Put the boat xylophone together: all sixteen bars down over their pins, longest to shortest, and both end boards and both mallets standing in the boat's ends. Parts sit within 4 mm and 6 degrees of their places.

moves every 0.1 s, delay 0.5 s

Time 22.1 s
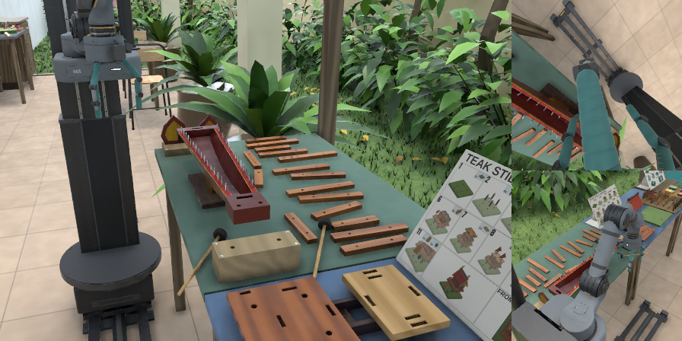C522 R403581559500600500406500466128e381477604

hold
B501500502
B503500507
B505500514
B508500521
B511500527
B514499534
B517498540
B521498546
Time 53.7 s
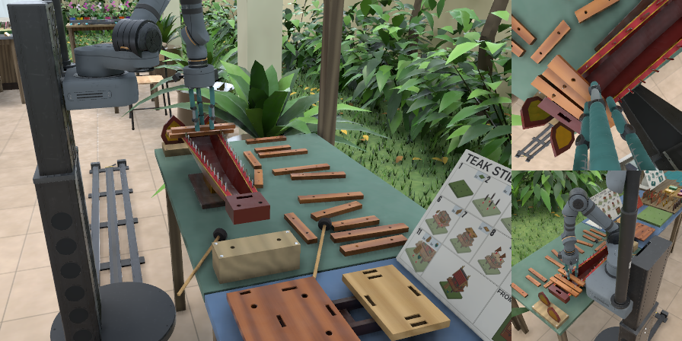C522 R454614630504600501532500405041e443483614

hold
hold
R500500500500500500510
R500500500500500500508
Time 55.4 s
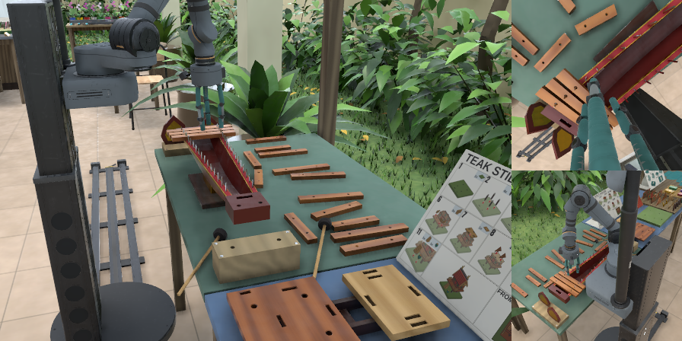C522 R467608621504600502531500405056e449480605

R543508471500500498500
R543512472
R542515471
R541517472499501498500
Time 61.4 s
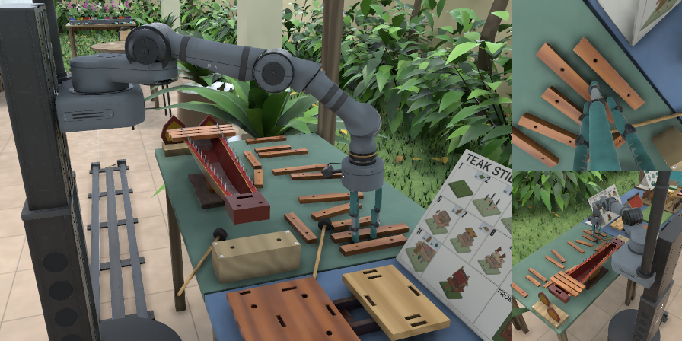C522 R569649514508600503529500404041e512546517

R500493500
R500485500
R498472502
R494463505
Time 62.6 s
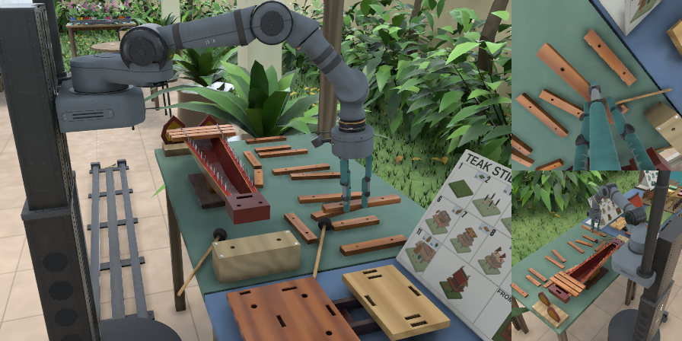C522 R557626525509600502529500404041e508515520

R462484536
R462485536
R462485536
R461485536
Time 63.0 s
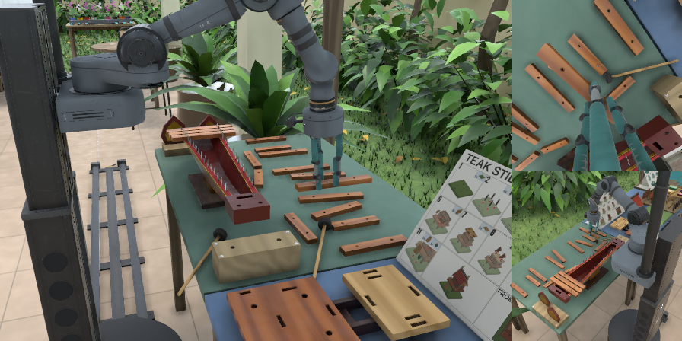C522 R540619540509600502529500404041e500501529

R461487536
R461489536
R461491537501499501500
R461493537
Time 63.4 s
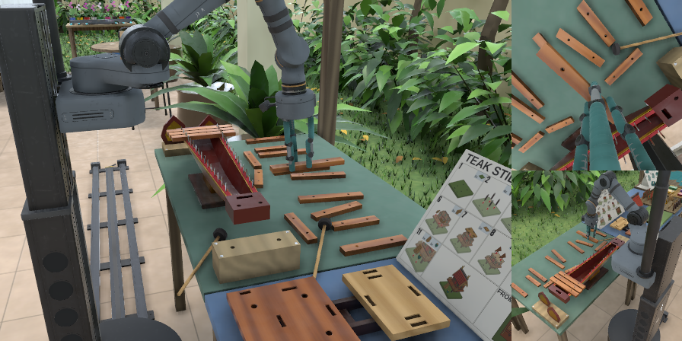C522 R525613553509600502530499405041e490490539

R461496537
R460498537
R460499537
R460500537
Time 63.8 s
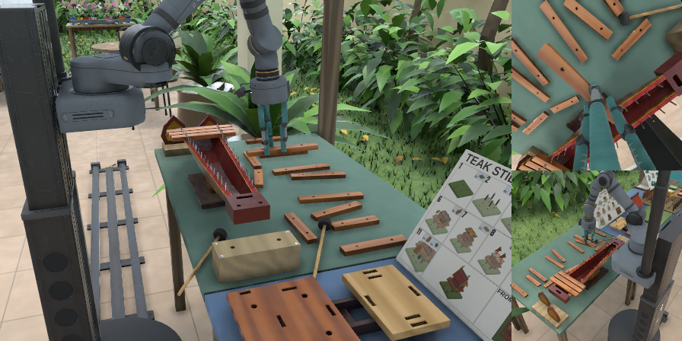C522 R508608568509600502530500405041e479482550

R460501536
R460501537500499500500
R460500537
R460500537
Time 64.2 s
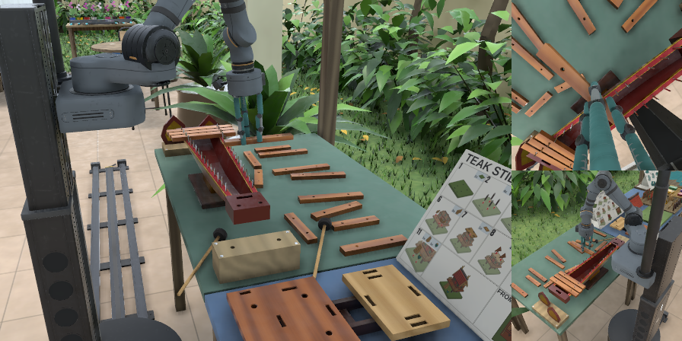C522 R489607586509600503531500405041e469480561

R460500537
R461501536
R464502534
R469503529
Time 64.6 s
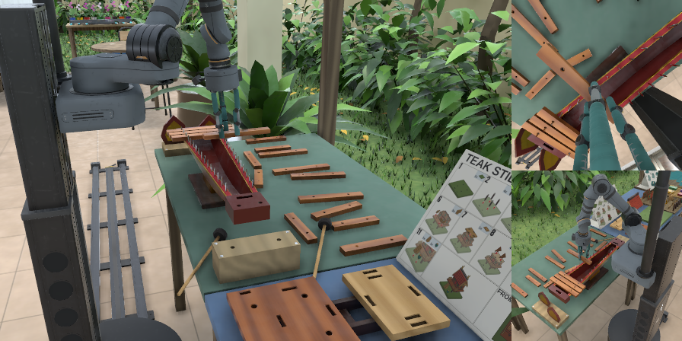C522 R473607599509600502532499405041e458480573

R480507519
R491510508
R498507502
R500502500
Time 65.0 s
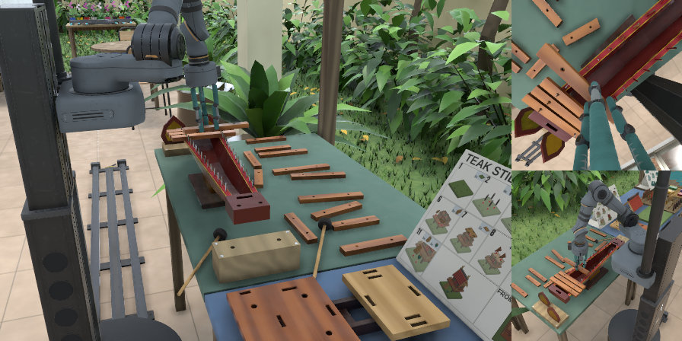C522 R454607616509600502531499405041e447483584

hold
hold
R499503498500499501500
R499507497
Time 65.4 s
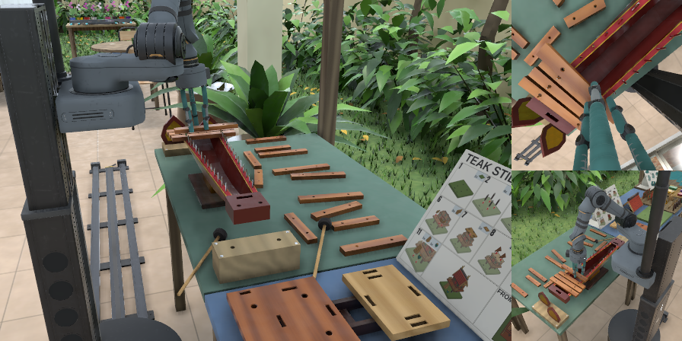C522 R450611620509600502532499405041e444486589

R499510498
R499511499500500501500e500510502
R500511500
R500509499
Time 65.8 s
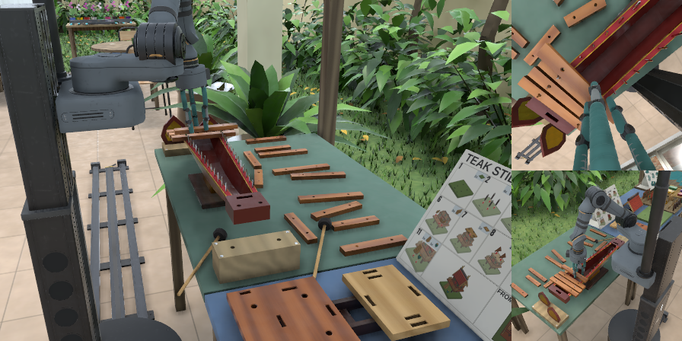C522 R450612619508600503532500405041e444486589

R500505500
hold
hold
R500500500500500500510
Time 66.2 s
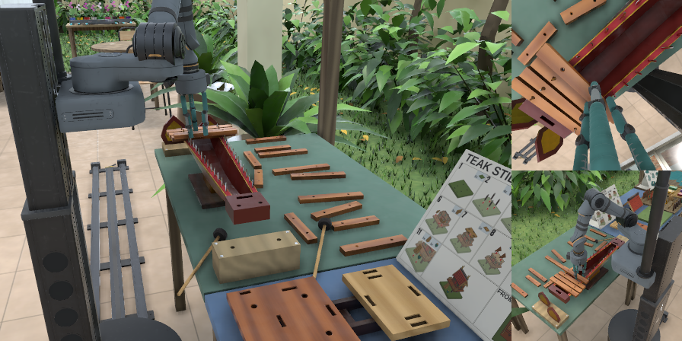C522 R450616619507600502532500405041e444490590

R500500500500500500508
hold
hold
R500499500
